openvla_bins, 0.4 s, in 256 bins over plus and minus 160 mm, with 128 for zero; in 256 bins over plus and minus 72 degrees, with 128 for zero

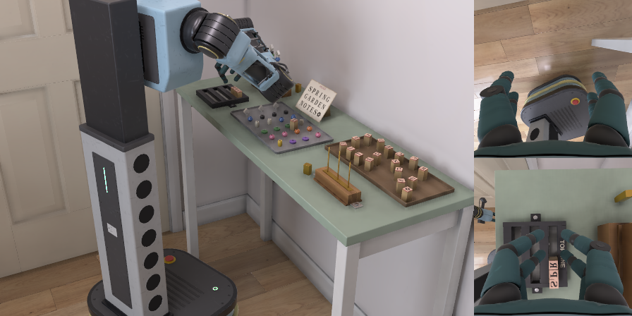R -28 -293 2114, -18 58 79, 90 -22 37, 24, tips 19 -20 131, 19 20 131, -19 20 131, -19 -20 131. L -437 105 2288, 1 88 47, 95 -15 26, 112, tips 19 66 131, 19 -66 131, -19 -66 131, -19 66 131. Base. Camera 1626, -1 -88 -47

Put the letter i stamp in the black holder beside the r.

138 121 107 128 126 127 55 128 128 128 128 128 128 128 128 128 128 128 128 128 128 128 128 128 128 255 128 128 128 128 128 128 128 128 128 128 128 128 128 128 128
